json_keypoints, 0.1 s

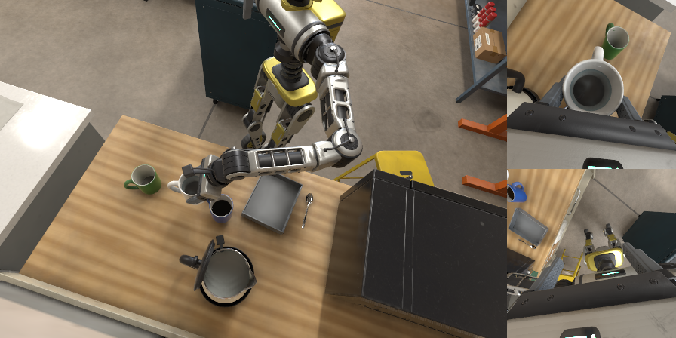R 278 34 487, 0 0 -100, 0 -100 0, 110. L 570 358 200, 49 -29 -82, -52 -86 0, 78. Camera 598 642 912, -27 -33 -90, -88 47 9
{"right": {"points": [277.6, 33.9, 607.2, 277.5, 99.2, 487.3, 277.5, -30.8, 487.0]}, "left": {"points": [511.3, 393.0, 298.4, 545.1, 316.3, 199.6, 595.4, 399.8, 200.1]}}

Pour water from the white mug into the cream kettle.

{"right": {"points": [276.9, 33.6, 607.3, 277.0, 98.9, 487.5, 277.0, -31.1, 487.2]}, "left": {"points": [484.5, 424.5, 318.0, 525.4, 354.2, 219.6, 565.6, 431.3, 219.7]}}
